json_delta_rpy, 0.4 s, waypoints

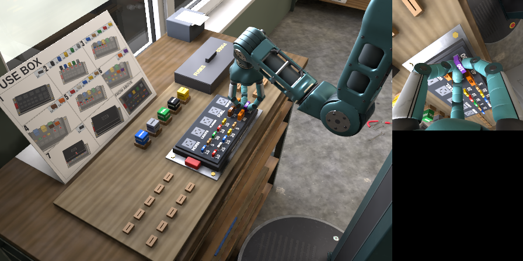R 337 -152 66, -6 4 -100, -32 95 6, 8, tips 0 -11 150, 15 9 152, -8 5 150. Base. Camera 192 638 756, 25 -66 -71, -94 -35 -1

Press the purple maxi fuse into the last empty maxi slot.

{"arm": {"position": {"x": 20.7, "y": 3.6, "z": 21.3}, "rotation": {"roll": -0.3, "pitch": -0.7, "yaw": 0.0}, "grip": 0.24, "thumb": {"thumb_x": 0.0, "thumb_y": -16.5, "thumb_z": 2.4}, "index": {"index_x": 8.4, "index_y": 5.2, "index_z": -0.1}, "middle": {"middle_x": -17.9, "middle_y": 10.6, "middle_z": 2.4}}, "base": {"forward": -0.2, "left": 0.0, "turn_left": 0.0}}
